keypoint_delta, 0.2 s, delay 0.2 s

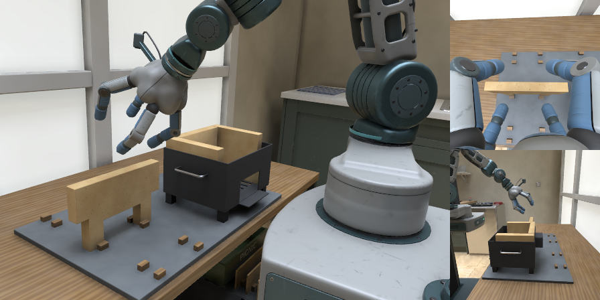R -177 168 694, -59 75 30, 80 51 30, 92, tips 0 -56 157, 56 0 157, 0 56 157, -56 0 157. Camera 1156, 2 28 96, 100 -6 0

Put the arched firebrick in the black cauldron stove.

R467503515559563489534507464t500514500i486500500m500486500r514500500
